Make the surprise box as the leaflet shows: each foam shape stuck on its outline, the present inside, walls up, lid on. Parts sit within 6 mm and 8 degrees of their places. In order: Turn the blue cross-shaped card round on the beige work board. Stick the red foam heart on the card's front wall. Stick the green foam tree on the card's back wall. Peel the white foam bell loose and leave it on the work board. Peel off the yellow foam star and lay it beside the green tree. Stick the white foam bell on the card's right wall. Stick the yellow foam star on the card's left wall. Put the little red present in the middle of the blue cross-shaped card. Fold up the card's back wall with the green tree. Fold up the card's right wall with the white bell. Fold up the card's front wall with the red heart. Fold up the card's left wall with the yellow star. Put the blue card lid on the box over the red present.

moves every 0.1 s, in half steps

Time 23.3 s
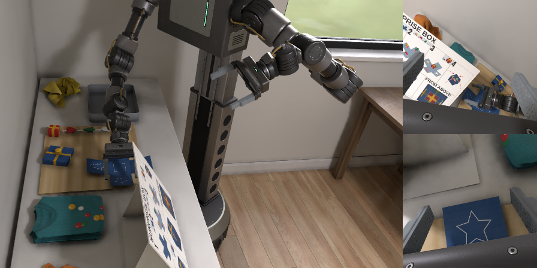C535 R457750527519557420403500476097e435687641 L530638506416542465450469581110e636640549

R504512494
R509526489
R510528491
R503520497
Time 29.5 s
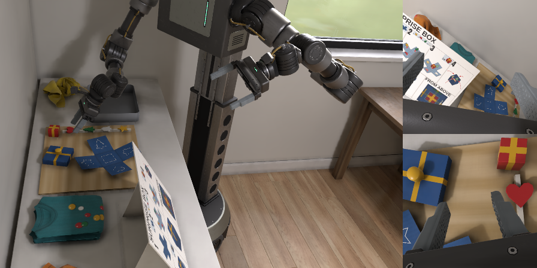C535 R398742590448583479464500593053e422693673 L530638506416542465450469581110e636640549

R457518581491514530500e433464526
R462528565491512532500e459476503
R473534547492510528500e489494493
R485524524495506516500
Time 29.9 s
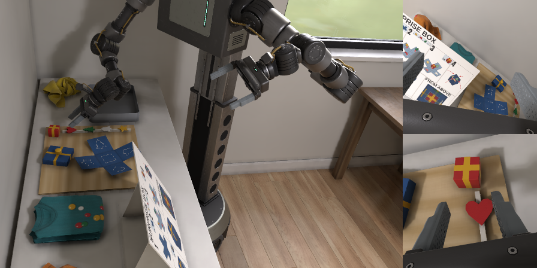C535 R390747604431569480472500596053e414688677 L529638506416542465450469581110e636640549

R496508508498502507500
hold
hold
hold
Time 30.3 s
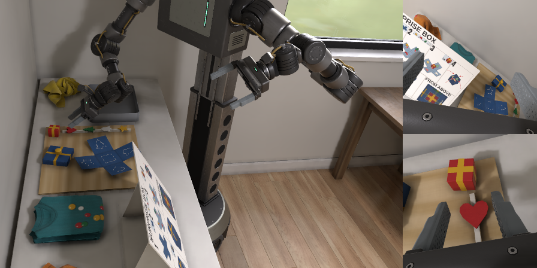C535 R390748605428567480473500596053e414689676 L530638506416542465450469581110e636640549

R492512496500502500500
R486526496500504500500
R487534498500504500500
R491534499
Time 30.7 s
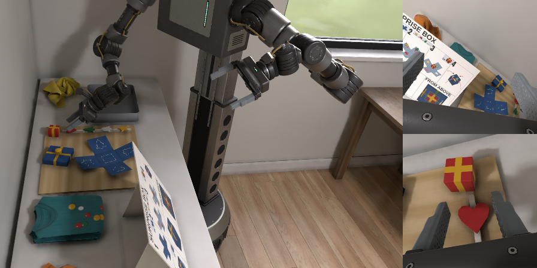C535 R388751604428567481475500597053e417690677 L530638506416542465450469581110e636640549

R496526499500502500500
R500520500
R500512500
R500508500
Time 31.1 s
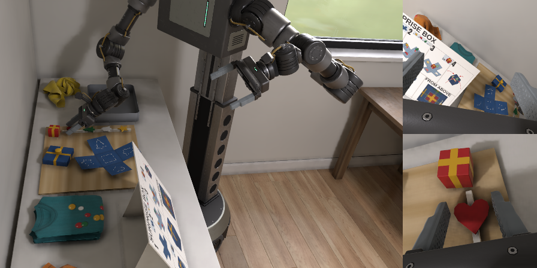C535 R387757604428567482476500597053e420692677 L530638506416542465450469581110e636640549

R500504500
hold
hold
R500500500500500500484
hold
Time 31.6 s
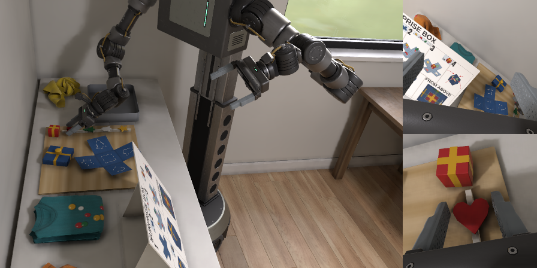C535 R387757604428567482476500597053e420692678 L530638506416542465450469581110e636640549

hold
hold
hold
hold
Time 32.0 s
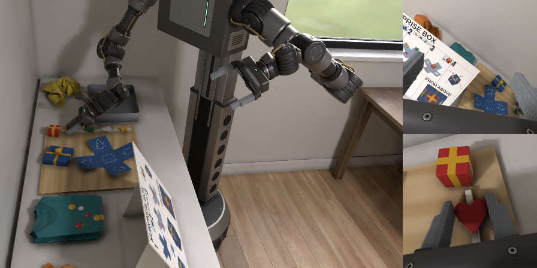C535 R387758604428567482476500597039e420692677 L530638506416542465450469581110e636640549

hold
hold
R500484500
R501468497500498500500
R512456486500488500500
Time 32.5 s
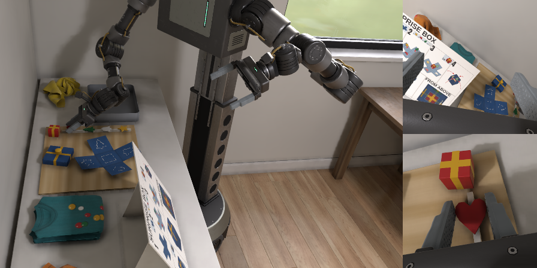C535 R388754604428567482475500597038e418691677 L530638506416542465450469581110e636640549

R527458472500476500500
R536466463500466500500
R538476461500462500500
R541482457500460500500
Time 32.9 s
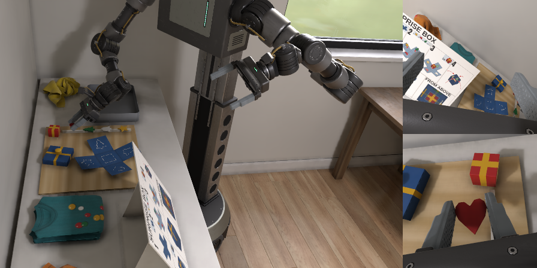C535 R393748598432567470459500591038e413688679 L530638506416542465450469581110e636640549

R543486459500460500500
R543488459499460498500
R543490459499460498500
R545492458500460500500
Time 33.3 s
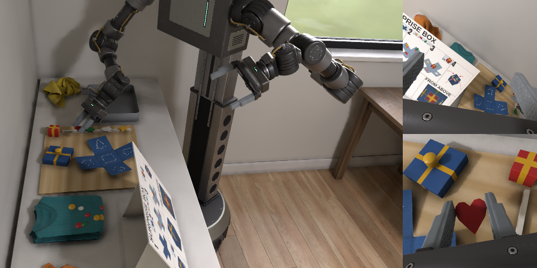C535 R403745588445567450432500574038e410687683 L530638506416542465450469581110e636640549

R545492458500460500500
R545492458499460498500
R544494461499460498500
R546496460499460498500
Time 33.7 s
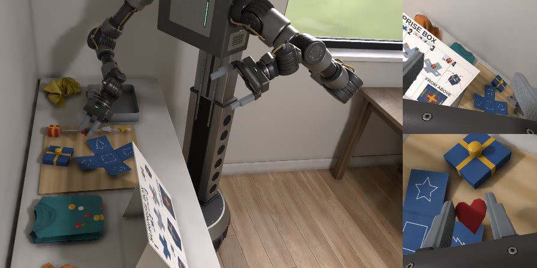C535 R412743580461567437415500552038e408685683 L530638506416542465450469581110e636640549

R546496460500458500500
R546496460500458500500
R547496462499460498500
R548498461499460498500
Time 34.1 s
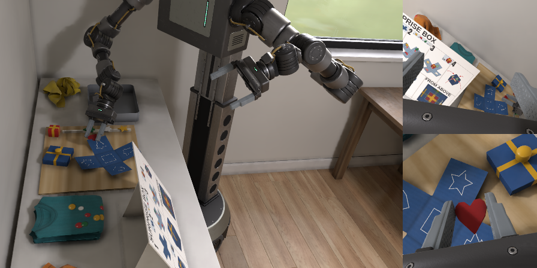C535 R421743571481567428403500526038e405682680 L530638506416542465450469581110e636640549

R547500462500460500500
R547500462500460500500
R545500462500460500500
R547502464500460500500
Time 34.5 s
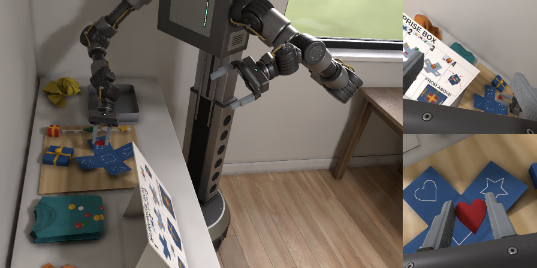C535 R431743564501567426400500498038e403680672 L530638506416542465450469581110e636640549

R548504466500460500500
R546504466499460498500
R546506466501460497500
R546510466502460499500
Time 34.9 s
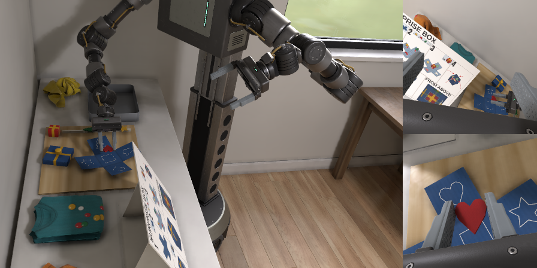C535 R441744556523567429405500470038e403676661 L530638506416542465450469581110e636640549

R545514469500460500500
R541522470500462500500
R532528477500470500500
R519520488500482500500
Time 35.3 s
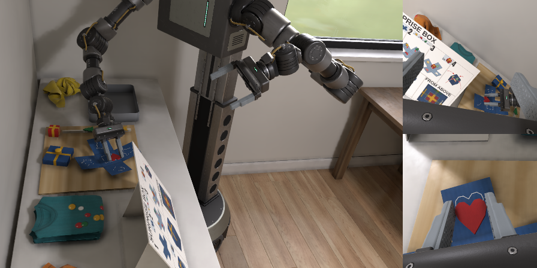C535 R449748550540567437415500447038e406674648 L530638506416542465450469581110e636640549

hold
hold
hold
hold
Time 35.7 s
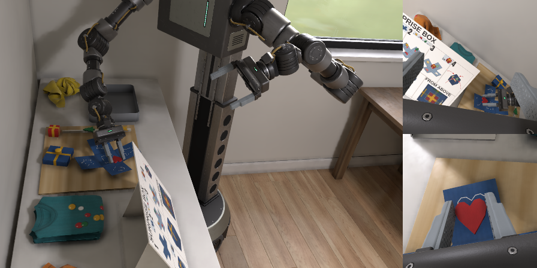C535 R450749550542567438417500444038e407674647 L530638506416542465450469581110e636640549

R506510487
R514522477500498500500
R517528476
R512526484501498502500
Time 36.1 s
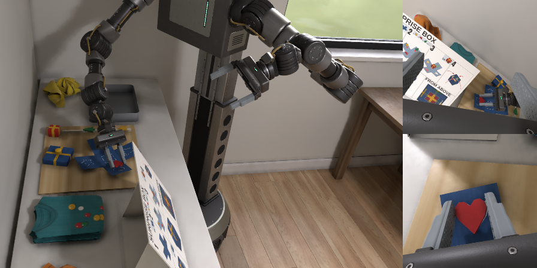C535 R452753546543567439418500443038e412674642 L530638506416542465450469581110e636640549

R506524492
R501522497
R499518503
R501516502
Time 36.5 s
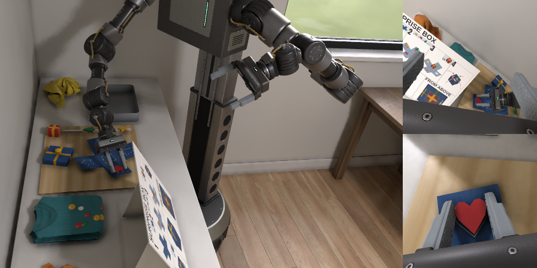C535 R452757545542567439418500443038e416676640 L530638506416542465450469581110e636640549

R500512500
R500508500
hold
R499502503500500500511
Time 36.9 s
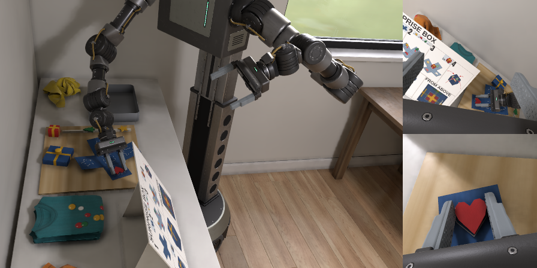C535 R453759545542567439418500443038e417676639 L530638506416542465450469581110e636640549

hold
hold
hold
R500500500
R500496500
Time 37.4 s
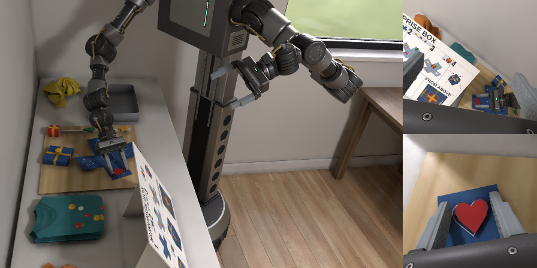C535 R453759545543567439418500443049e417676639 L530638506416542465450469581110e636640549

R498490501
R496484506
R495482512
R497488509
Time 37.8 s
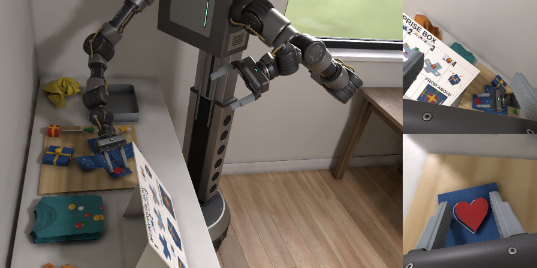C535 R452756547542567439418500443049e414675641 L530638506416542465450469581110e636640549

R497496505
hold
R500500500500500500464
hold
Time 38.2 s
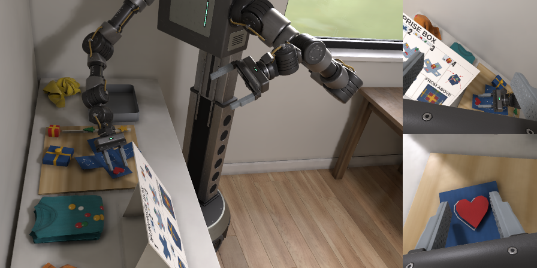C535 R452756547542567439418500443049e413675642 L530638506416542465450469581110e636640549

hold
hold
hold
hold
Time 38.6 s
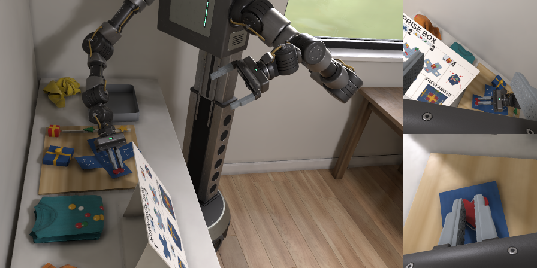C535 R452756547542567439418500443013e413675642 L530638506416542465450469581110e636640549

R500506500
R500514500
R500520500
R500518500
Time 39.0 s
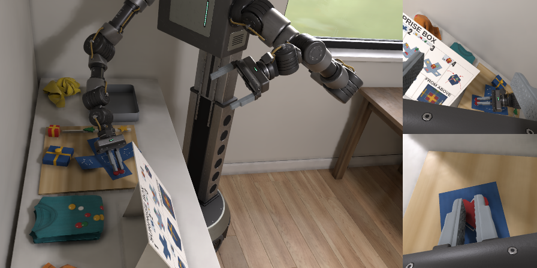C535 R452758547542567439418500443013e415676641 L530638506416542465450469581110e636640549

R499516503
hold
hold
hold
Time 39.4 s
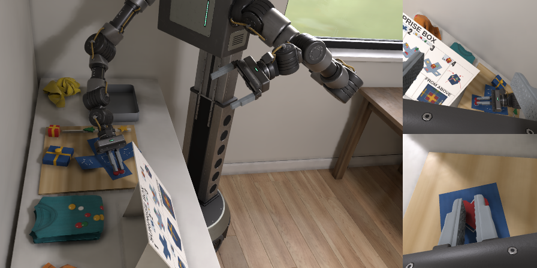C535 R452758546543566438418499443013e415676641 L530638506416542465450469581110e636640549

R497500505
R496482508504498501534
R488462521505492503500
R475450540508486506500
